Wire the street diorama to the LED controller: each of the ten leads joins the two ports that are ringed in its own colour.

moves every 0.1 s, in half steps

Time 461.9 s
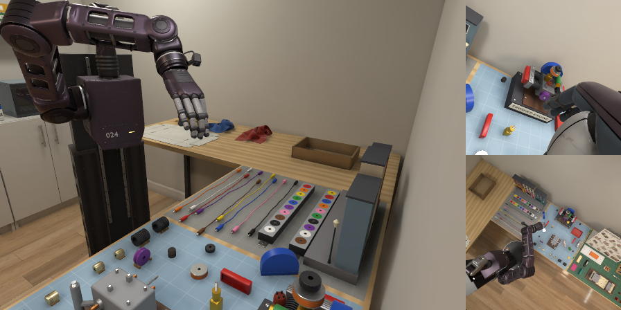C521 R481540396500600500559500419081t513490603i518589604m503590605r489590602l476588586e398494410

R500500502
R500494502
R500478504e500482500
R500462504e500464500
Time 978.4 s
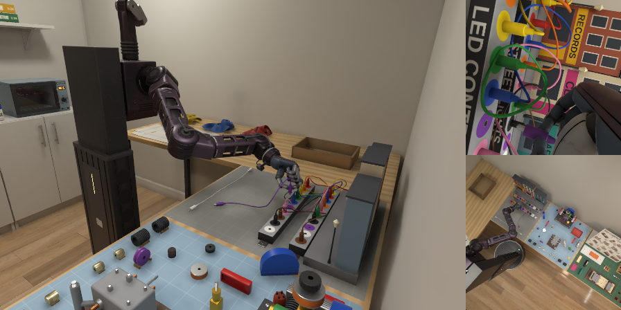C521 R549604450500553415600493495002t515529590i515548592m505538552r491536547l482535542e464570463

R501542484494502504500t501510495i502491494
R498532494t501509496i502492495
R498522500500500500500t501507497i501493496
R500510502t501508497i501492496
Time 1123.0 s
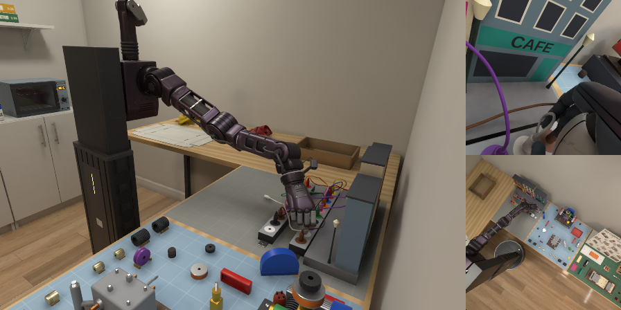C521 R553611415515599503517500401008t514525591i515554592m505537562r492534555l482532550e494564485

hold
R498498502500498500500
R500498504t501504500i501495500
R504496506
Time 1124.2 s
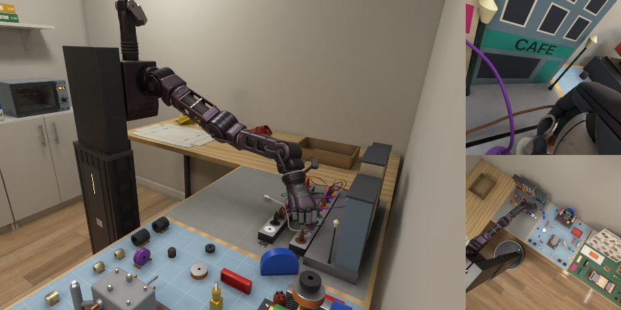C521 R554611415515599503517500402000t515530591i516545592m505537562r492534555l482533550e494563485

Rt501509496i502491495l501500498
R498500502498498502500m500500497l501500498
R498502502498494506500t501507497i497494496m500500497r500500498l501500498
R498502502498492510500i500495497r500500498l500500498
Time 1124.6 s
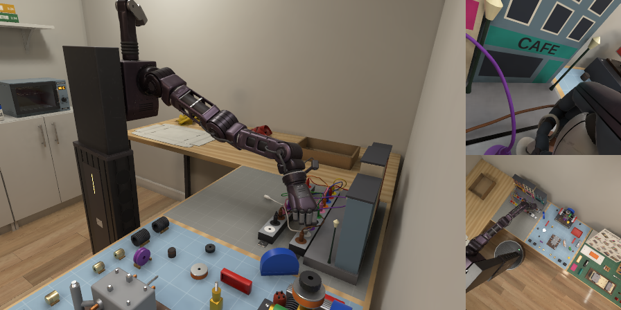C521 R555612415512599503520500402000t514533590i516541591m505537557r492534552l483533547e494562484

R496502504498492512500t501503499i501497499m500500497r500500498l500500498
R496502504498492510500r500500498l500500498
R498504506t500504498i498497498m500500498r499500498
R498506506t501505498i500496497m500501498l500501498
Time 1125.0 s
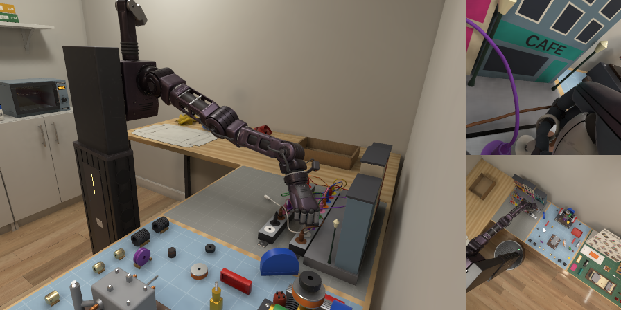C521 R554612415507600502524500403000t514533590i516541590m505537555r492534549l483533545e494558481

Rt501506498i500495497r500501498
Rt502507498i501494497m500500498
Rt501507497m500500499r500501499l500501499
Ri499494497
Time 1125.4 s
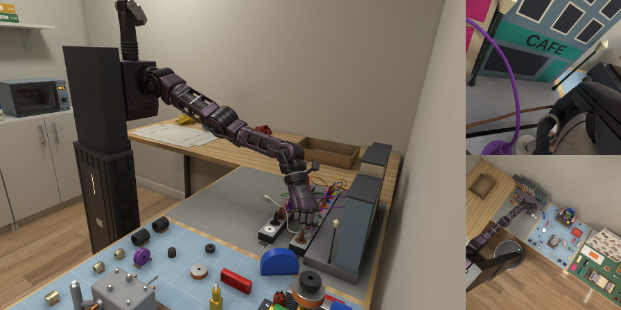C521 R554612416507600502524500403000t514533589i517541590m505538553r492535548l482534544e494558481

Rr499501499
Rl500501499
Rr500501499
hold
R498500504
R500498504
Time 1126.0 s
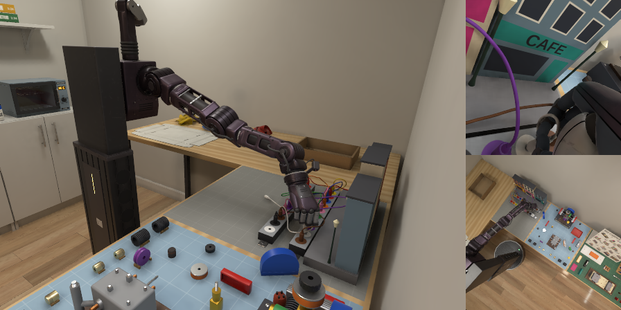C521 R554612416507600502524500403000t514533590i517541591m505538553r492536547l482535543e494558481

hold
R498498504i501493496
hold
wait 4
R496500506
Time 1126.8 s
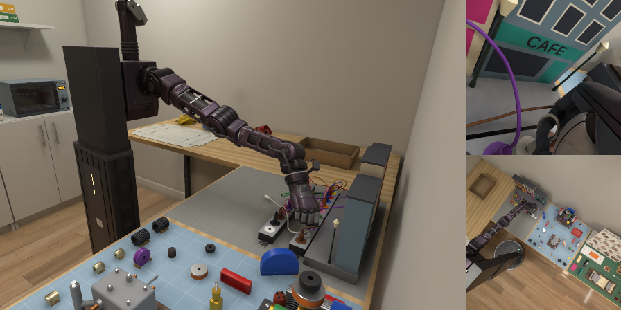C521 R555612415507600502524500403000t514533590i517541591m505538553r492536547l482535543e494557481

hold
hold
hold
Ri501494496
Rt501504498i500499498m500500502r500499501l501499502
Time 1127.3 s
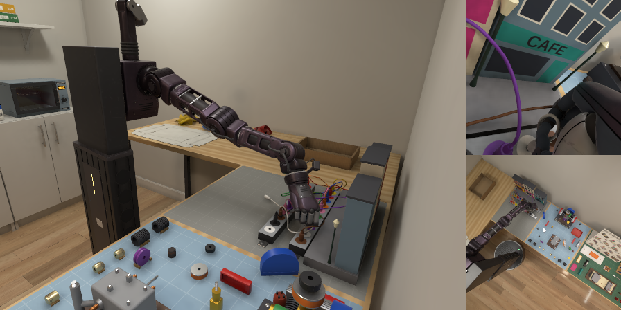C521 R555612416507600502524500403000t514533590i517541591m505538553r492536547l482535543e494558481

R496498504t501497500i499507500m500499505r500499503
Rt501493501i498512501m500499508r500498507l501498506
Rm500499507l500499504
Rt500494501m500500505
